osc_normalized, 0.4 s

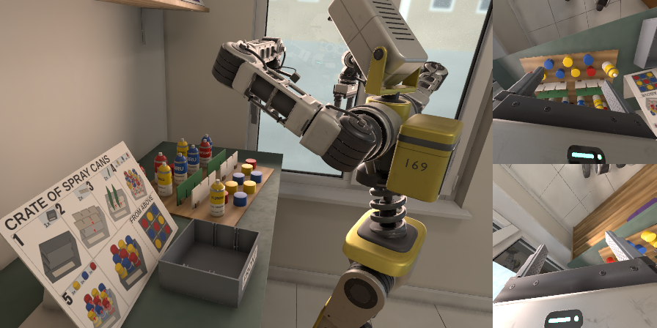R 285 -368 279, 0 0 -100, 0 100 0, 110. L 404 -14 309, 0 0 -100, 0 100 0, 110. Base. Camera -161 850 566, 54 -75 -38, -79 -61 6

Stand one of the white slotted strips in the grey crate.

[0.000, 0.000, 0.000, 0.000, 0.000, 0.000, -1.00, 0.000, 0.000, 0.000, 0.000, 0.000, 0.000, -1.00, 0.000, 0.000, 0.395]
